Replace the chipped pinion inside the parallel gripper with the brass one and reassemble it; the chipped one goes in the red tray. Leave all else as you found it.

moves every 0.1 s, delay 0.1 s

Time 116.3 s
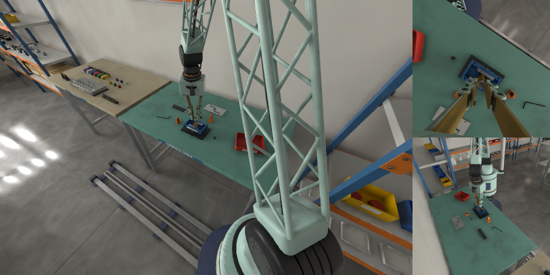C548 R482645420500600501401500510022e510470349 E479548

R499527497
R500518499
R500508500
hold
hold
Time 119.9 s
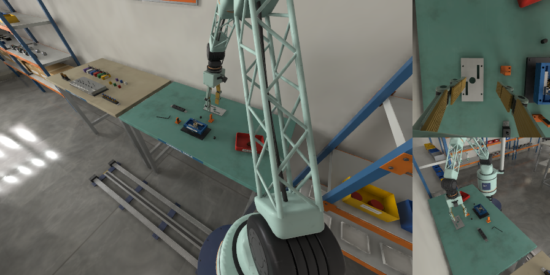C548 R511657469499600499443498418094e526496381 E479548

R509515514502492499500
R503510507
hold
hold
hold
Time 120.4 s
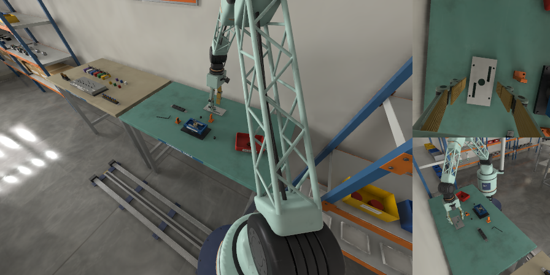C548 R514661473500600500449500414094e527500385 E479548

R500511499500500500500
R500520499
R500517500
hold
R500498500
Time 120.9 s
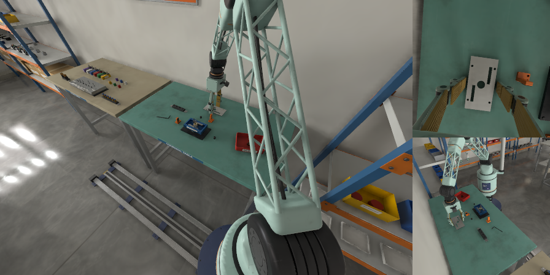C548 R514667473500600500449500414094e527503387 E479548

R500500500500500500480
hold
hold
hold
hold
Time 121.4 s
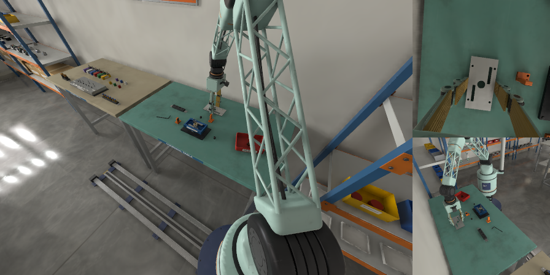C548 R514667473500600500449500414079e527503387 E479548

hold
R500500500500500500492
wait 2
R500484500
R498469497
R492461486
R484467474
R477474463
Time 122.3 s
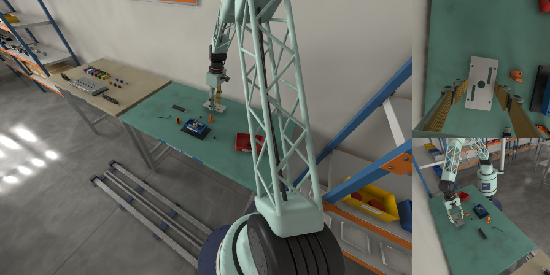C549 R512655469500600501449500414079e526492378 E479548

R474480458
R473485456
R473485456
R473485456
R473486456
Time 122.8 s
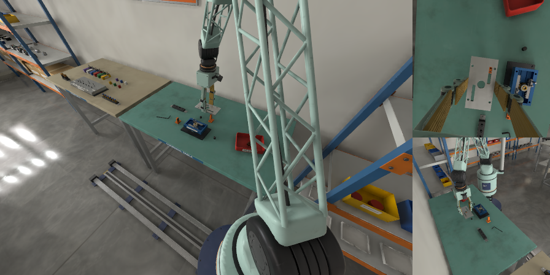C548 R498645446500600502449502414079e518477361 E479548

R473485456
R473486456
R474493458
R477503462
R486516477
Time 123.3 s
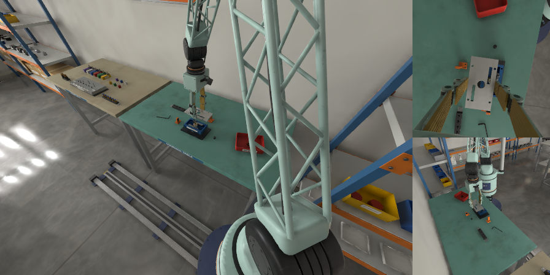C548 R485639425501600502449502414079e513469348 E479548

R494523491
R500518500
hold
hold
hold
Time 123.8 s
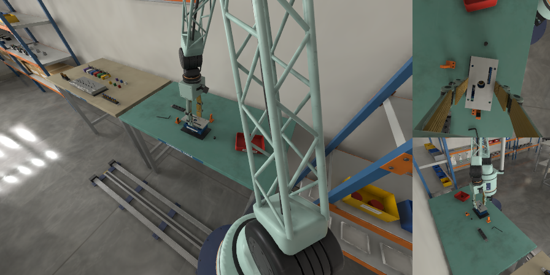C548 R482646419500600499449499414079e510471349 E479548

R499506500
R499511500
R500509500
hold
R500499500
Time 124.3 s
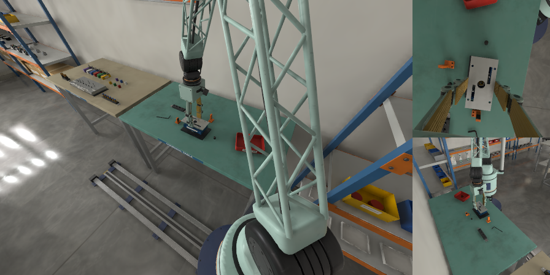C549 R482650419500600499449500414079e509473351 E479548

hold
hold
hold
R500505500
R500511500
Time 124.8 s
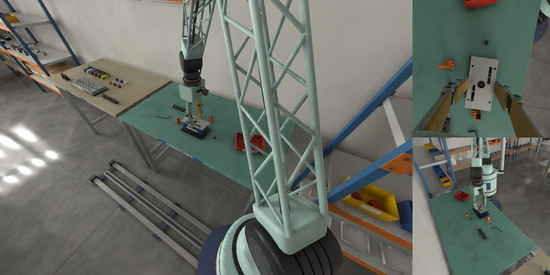C548 R482650419500600500449500414079e509473351 E479548

R500513500
R500509499
R500504499
hold
R500500500
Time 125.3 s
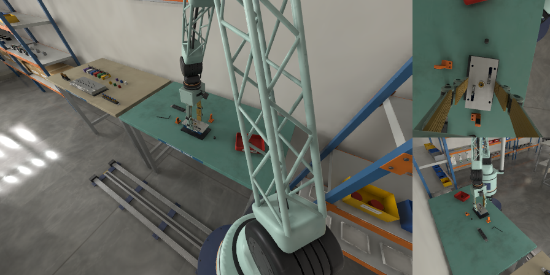C548 R482654419500600500449500414079e508475354 E479548

hold
R500500500500500500514
hold
hold
hold
hold
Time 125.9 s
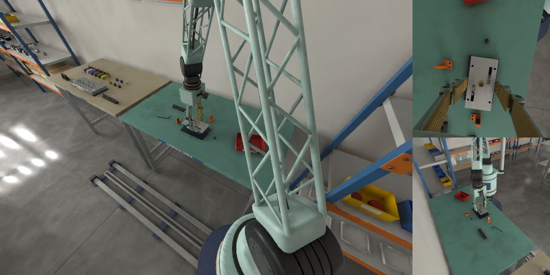C548 R482655419500600500449500414093e508475354 E479548

hold
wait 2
R500485501
R498471504500501500460
R490472518500504500460
R480486534500507500460
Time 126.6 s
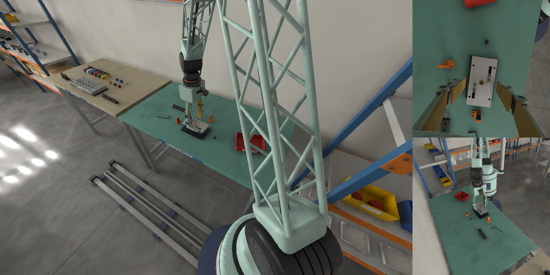C548 R481647421500600500448500415093e509472351 E479548

R474500543499510500460
R473505546500510500460
R473508547501510500460
R473509546501510500500
R472508545502510501500
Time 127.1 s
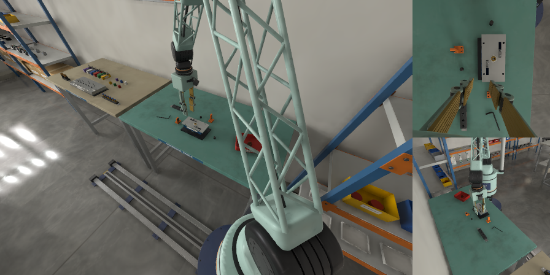C549 R469646441501600498435499424043e502483361 E479548

R472509547502510501500
R473508546502510501500
R473510546502510501500
R476518541503509501500
R480526534503507501500
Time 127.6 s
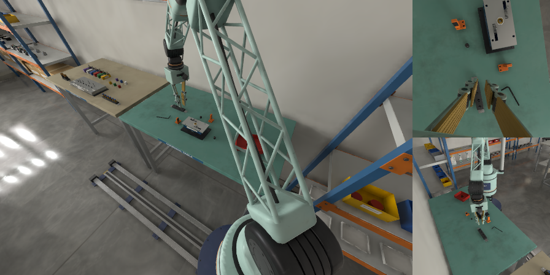C548 R454650465501600498422499437023e494501376 E479548

R488531520503504501500
R495529508
R499517500
R500506499
R500500500501500501500
